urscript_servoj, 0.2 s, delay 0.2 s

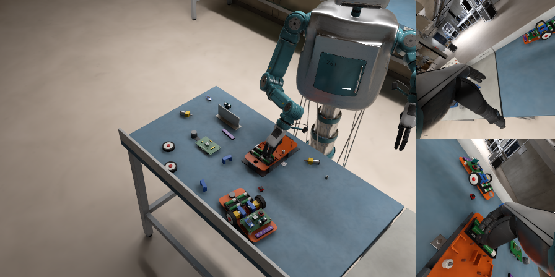R joints 23 13 -35 97 -14 -90 52, 487 -193 71, -2 -14 -99, 92 -39 3, 9, tips 16 33 124, 24 58 126, 6 56 125. L joints 44 38 -15 122 41 -110 32, 467 279 327, 0 0 -100, -100 0 0, 96, tips 15 12 123, 21 -106 124, 4 -106 125. Torso joints 431. Base. Camera 1770 42 1389, -67 -28 -69, -38 92 0
servoj([0.4053, 0.2318, -0.6024, 1.6969, -0.2424, -1.5776, 0.9065]) # right
rq_move(232) # right
set_thumb([0.016, 0.033, 0.124]) # right
set_index([0.024, 0.058, 0.126]) # right
set_middle([0.006, 0.056, 0.125]) # right
servoj([0.7754, 0.6715, -0.2637, 2.1294, 0.7198, -1.9203, 0.5646]) # left
rq_move(0) # left
set_thumb([0.015, 0.012, 0.123]) # left
set_index([0.021, -0.106, 0.124]) # left
set_middle([0.004, -0.106, 0.125]) # left
set_torso([0.431])
set_base([0.000, 0.000, 0.0000])

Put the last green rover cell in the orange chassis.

servoj([0.4116, 0.2186, -0.6187, 1.6588, -0.2622, -1.5696, 0.9125]) # right
rq_move(255) # right
set_thumb([0.016, 0.045, 0.120]) # right
set_index([0.023, 0.052, 0.123]) # right
set_middle([0.005, 0.049, 0.122]) # right
